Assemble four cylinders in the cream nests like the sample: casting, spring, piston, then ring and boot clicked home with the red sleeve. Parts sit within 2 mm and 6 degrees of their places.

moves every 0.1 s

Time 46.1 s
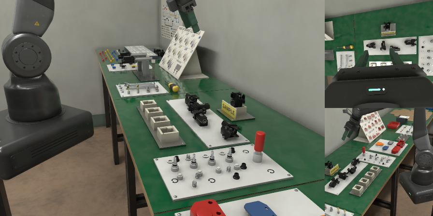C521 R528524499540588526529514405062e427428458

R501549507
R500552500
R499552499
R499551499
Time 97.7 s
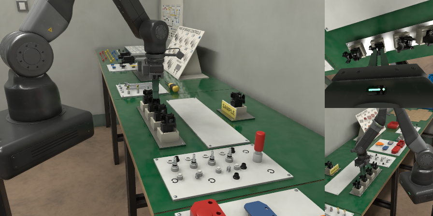C521 R495582492500600500511500401009e452442481

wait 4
R499500499
hold
R499499499
hold
hold
R499500499500500500507
hold
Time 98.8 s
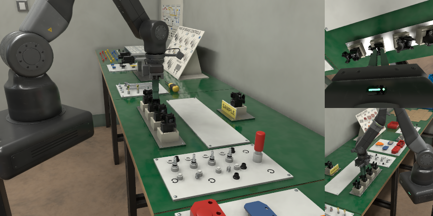C521 R495582492500600500511500401009e453442481

hold
R499499500
hold
hold
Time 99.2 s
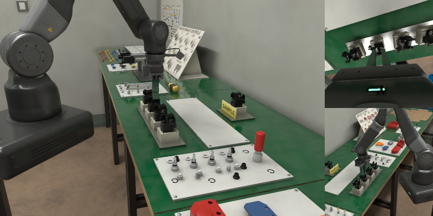C521 R495582492500600500511500401016e453442481

R500498499
R503493494
R507489487
R514492473500499500500
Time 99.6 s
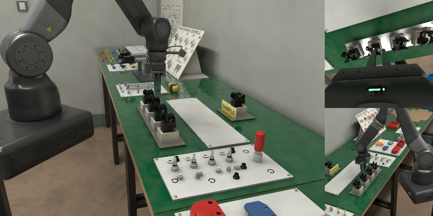C521 R497579488500600500511500401016e452441478

R521497460
R525499453500499500500
R525499452500498499500
R525500452
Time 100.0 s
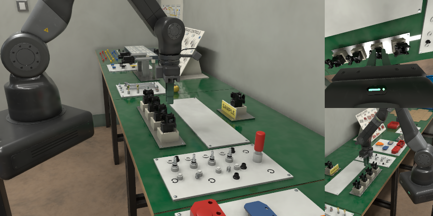C521 R508579468500600501513501401016e459441468

R525501452499498500500
R525504452
R525506453
R525509453500498499500
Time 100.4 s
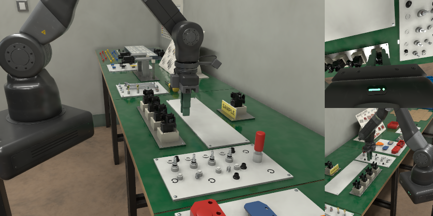C521 R520581446500600500515501401016e468445457

R525510453
R524510453499498500500
R524510454
R525511454499499499500
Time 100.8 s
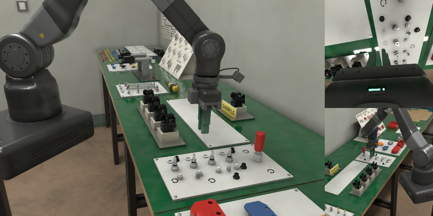C521 R531586425500600500518500402016e478452445

R524511454500499499500
R524510455500498500500
R522509458
R516507469499499499500
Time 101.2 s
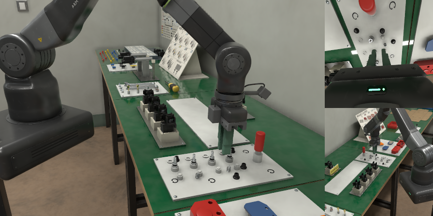C521 R541591406499600501520501402016e486461433

R510504480
R505501491
hold
hold
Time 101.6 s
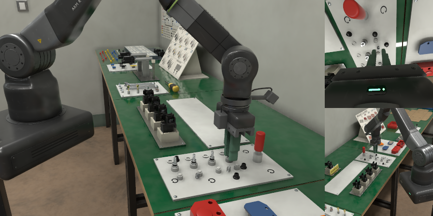C521 R543592402500600500521500402016e487464430

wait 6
R499500501
hold
hold
hold
R499504500
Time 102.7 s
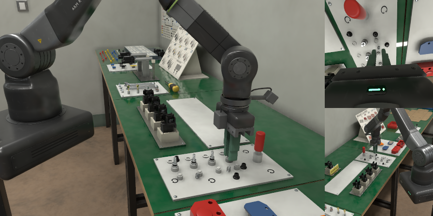C521 R543592403500600500521500402016e487464430

R499510500
R500514500
R500513501
R499511501
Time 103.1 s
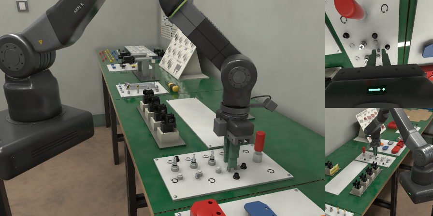C521 R543597403500600500521500402016e490467430

R499508500
R499504500
hold
hold
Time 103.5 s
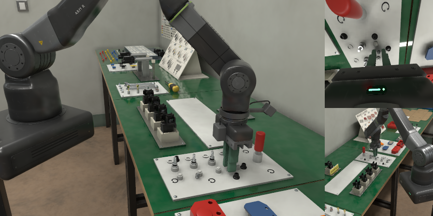C521 R543600403500600500521500402016e491469430

R499499500500500500492
hold
hold
R500499500500500500497
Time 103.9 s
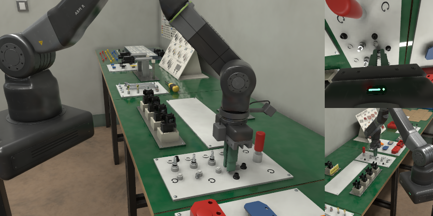C521 R543600403500600500521500402009e491469430

hold
R499500501
hold
hold
hold
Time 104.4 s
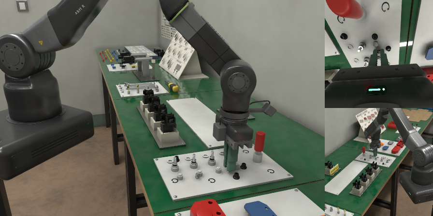C521 R543600403500600500521500402009e491469430

R497490502
R495480506
R490471515
R484466524500501500500
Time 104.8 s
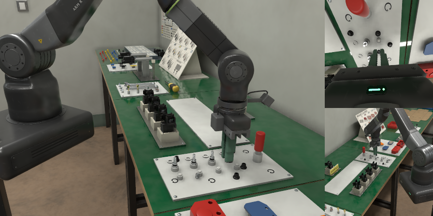C521 R541592406500600500521500402009e487463432

R480463530
R478466533500502500500
R476476537
R474486541500502501500
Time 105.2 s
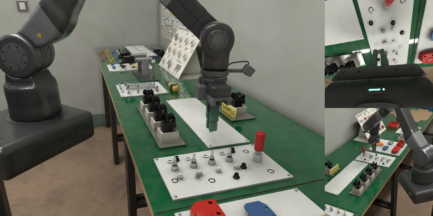C521 R532579421501600500518499402009e474449441

R473493543500502501500
R472498544501502500500
R472500544501502500500
R471499544500502500500
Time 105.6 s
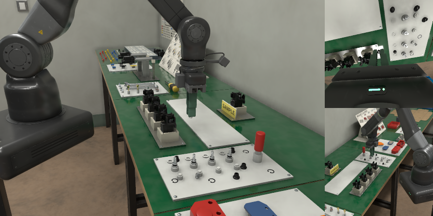C521 R520577440500600500515500401009e466444452

R471499544500502500500
R471499544501502500500
R472500543501502500500
R473500542
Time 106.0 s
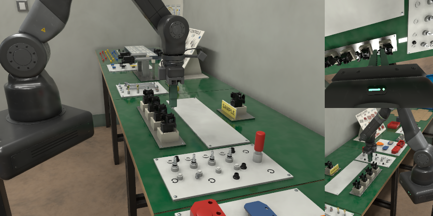C521 R508577460500600500512500401009e458440462

R478504534500501501500
R484509524
R492511512501501500500
R497510503
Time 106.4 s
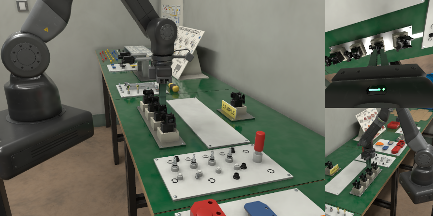C521 R501580471500600500511500401009e457440469

R499506500
hold
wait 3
R499499499500500500507
hold
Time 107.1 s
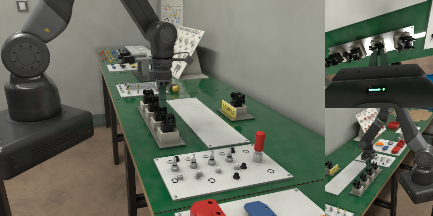C521 R501582471500600500510500401009e458441469

hold
R499500500
hold
hold
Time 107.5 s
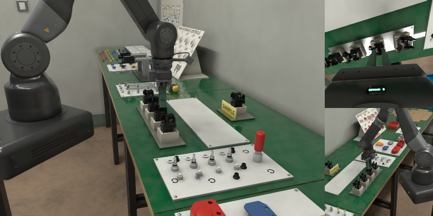C521 R501582471500600500510500401016e458441469

hold
hold
hold
R501493497500497500504
R502488491500493500500
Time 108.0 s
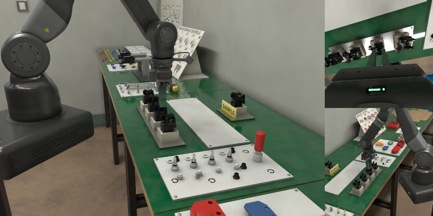C521 R501581470500600500512500401016e458441469

R506491476500490500500
R510497462500487500500
R512499455500485500500
R513499453500484499500
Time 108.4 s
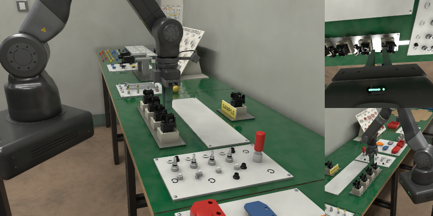C521 R505579456500600501531501405020e459440460

R513500452499484499500
R513500453499484500500
R512501453499483500500
R512504453500483500500
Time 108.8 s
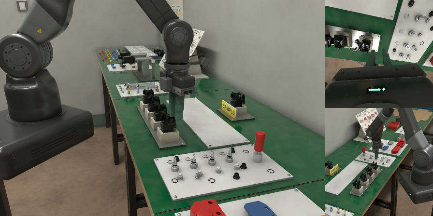C521 R511579434500600500553500416020e464442449

R512509454500484500500
R512513455499484499500
R512516456499484499500
R512516456499484500500
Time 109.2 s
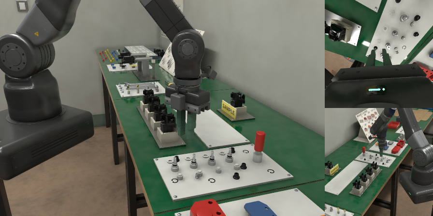C521 R517585414500600501573500431020e472448437

R512515458499484500500
R510513462500486500500
R507510472500490499500
R504506482499493499500
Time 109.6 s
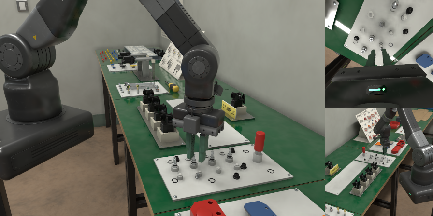C521 R521591398500600501585501447020e478455426

R502502492
hold
R499500501500500500500
R499500501
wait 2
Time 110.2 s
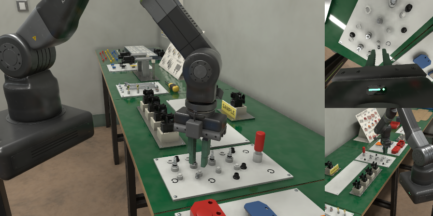C521 R522592395500600500587500450020e479456425

R500505501
R500511501
R500513501
R499513502
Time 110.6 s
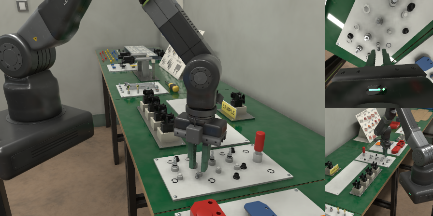C521 R522596396500600500587500450020e481459424

R499512502
R499508501
R499504500
R499501500
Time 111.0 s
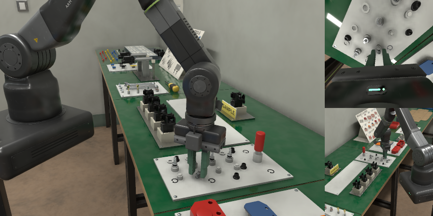C521 R522600396500600500587500450020e484461424

hold
R500499500500500500488
hold
hold
hold
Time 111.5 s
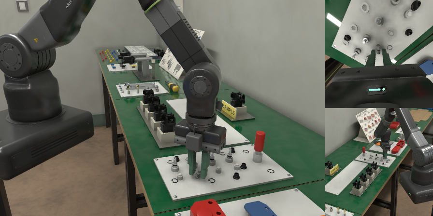C521 R522600396500600500587500450014e484461424

hold
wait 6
R500499501500500499510
R500499501500500499504
R499499500
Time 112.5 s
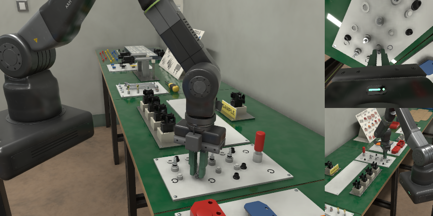C521 R522600396500600500587500450012e484461424

R499499498
R498499498499500500492
hold
R499499500500500500497
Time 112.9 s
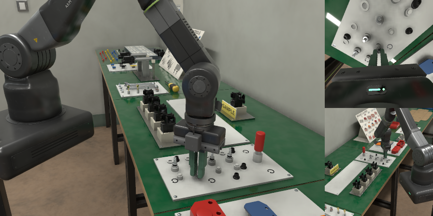C521 R522600395500600500587500450009e484461424

hold
hold
R499500501
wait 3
R499490501
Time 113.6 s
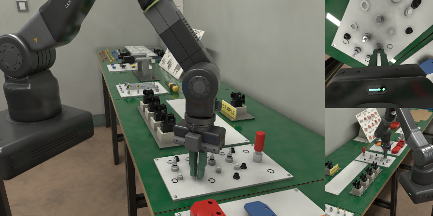C521 R522600395500600500587500450009e484461423

R499479501
R498466501
R498457502500501500500
R497460510500504500500
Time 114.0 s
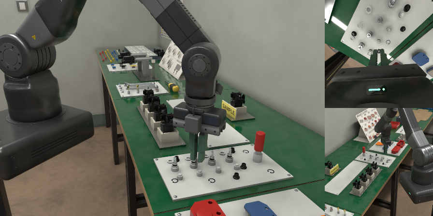C521 R521586395500600500586500450009e475452426

R494470519500508500500
R493482526500512500500
R491491530500516500500
R490497532500518500500
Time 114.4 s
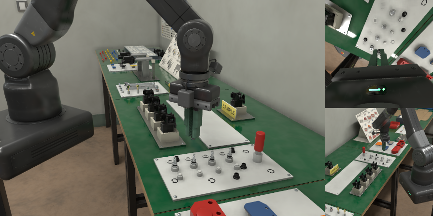C521 R518577406500600500576500435009e468445433

R490499534500518500500
R490500535500517500500
R489499535501517500500
R489499535501518500500
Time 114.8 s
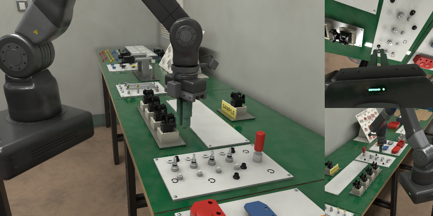C521 R514577421500600500556500417009e465442442

R489499535500518500500
R489500535500517500500
R489500535501517500500
R489499535501518500500
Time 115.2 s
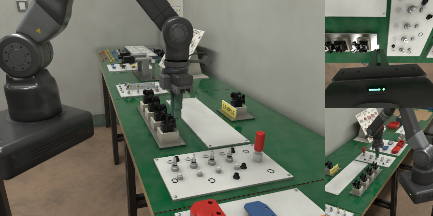C521 R510577437500600500532500405009e462440450

R490500533500517500500
R492505526500513500500
R494509517501509500500
R497511508501505500500
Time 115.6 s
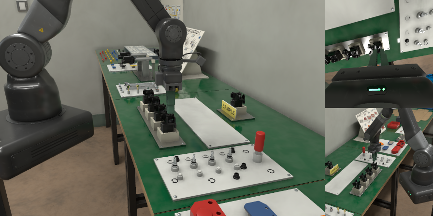C521 R507579448500600500512500401009e461440456

R498510503
R498506501
hold
hold
R499499499500500500507
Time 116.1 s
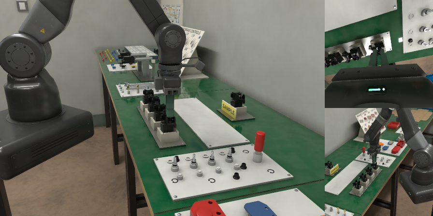C521 R507582449500600500510500401009e463442457

hold
hold
hold
R499499500
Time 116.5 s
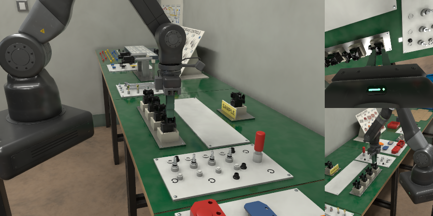C521 R507582449500600500510500401016e463442457

R501494497
R503489492
R507493479
R512501467
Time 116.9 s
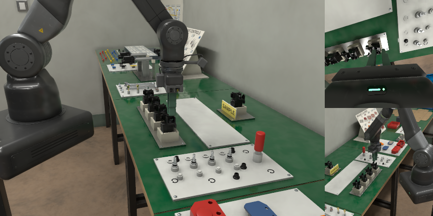C521 R508579444500600500510500401016e462441454

R514507460
R515509458
R514509458
R514509458
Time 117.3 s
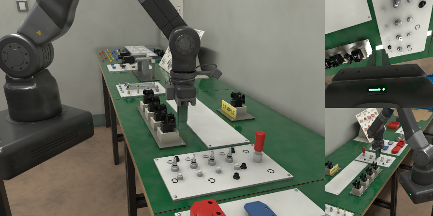C521 R515583426500600501510501401016e470446444

R513509460
R512508465
R509506475
R506503484
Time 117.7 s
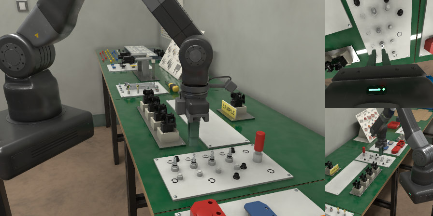C521 R520587410500600501510501401016e475451434

R502501493
hold
hold
R500499500
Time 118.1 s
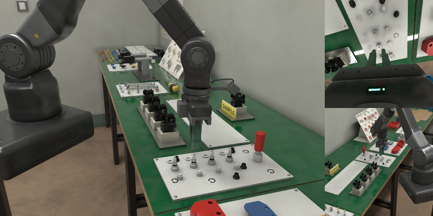C521 R521587409500600500510500401016e476451433

hold
hold
hold
R499509501
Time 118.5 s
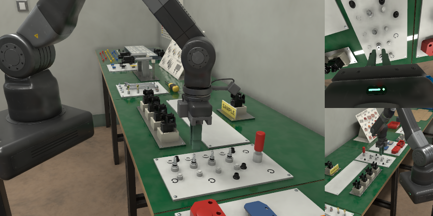C521 R521588408500600500510500401016e476452433

R499517501
R499517500
R499513500
R498507500
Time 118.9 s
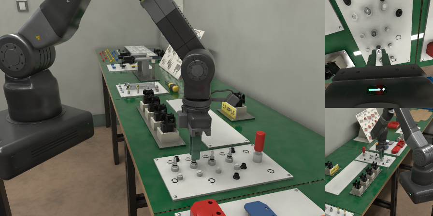C521 R521595408500600500510500401016e480456432

R499502501
hold
R499499500500500500484
R499499500
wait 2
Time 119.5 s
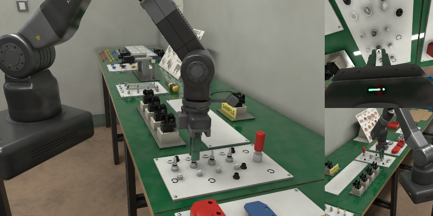C521 R521595408500600500510500401016e481456432

hold
hold
hold
hold
R499492500
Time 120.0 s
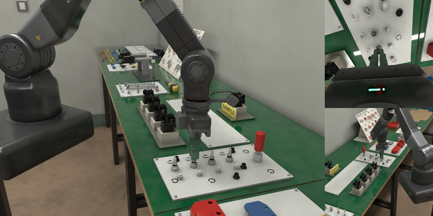C521 R521595408500600500510500401005e481456432

R498484503
R494476513499500500500
R491471524
R489471535499500500500
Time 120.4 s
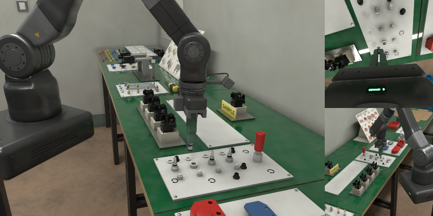C521 R519584416500600499510499401005e473449437

R487474542499500500500
R486476544499499500500
R485477544499500500500
R484481546499500500500
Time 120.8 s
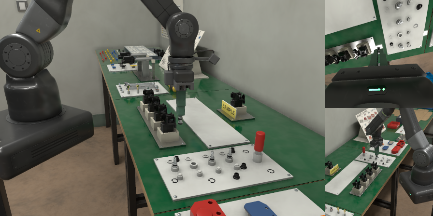C521 R513573435500600497510497401005e462440449

R484487548499500500500
R485494549499500500500
R484498549499500500500
R484499549499500500500
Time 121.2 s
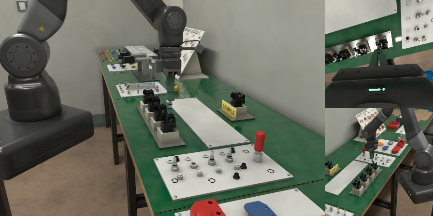C521 R506571457500600494511494401005e454437460

R484499550499500499500
R484500550499500500500
R483500549499500500500
R484500549499500500500
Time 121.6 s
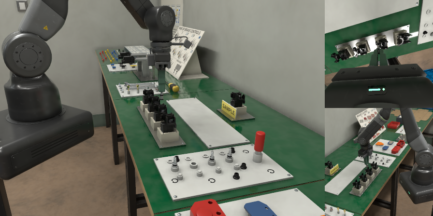C521 R500571479501600491510491401005e448437470

R484500549499500500500
R484500549499500500500
R484499550499500500500
R484500549499500500500
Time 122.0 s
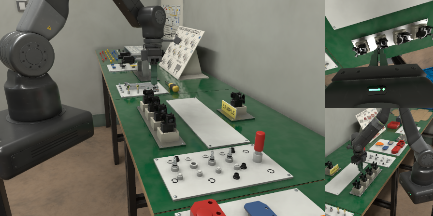C521 R493571501501599489510489401005e444438481

R485501546499500500500
R488506535
R492513521
R497515509
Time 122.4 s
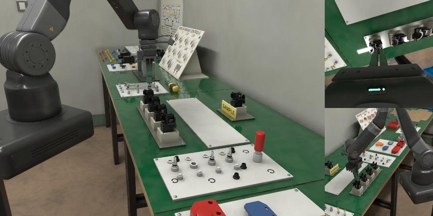C521 R489575515501599488510488401005e442442491

R499514502500500500500
R500511499
R500509498
R499506498
